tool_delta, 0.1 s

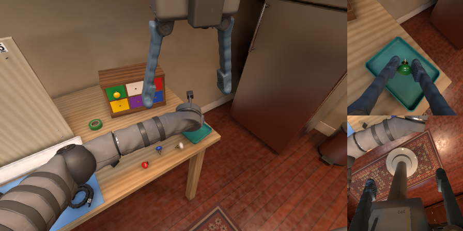R 24 175 238, 0 100 0, 96 0 27, 124. L 85 565 545, 16 73 66, 97 0 -23, 25. Camera 1430, 0 70 71, 100 0 0

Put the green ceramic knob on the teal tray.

R500500500 L498500502500500500490
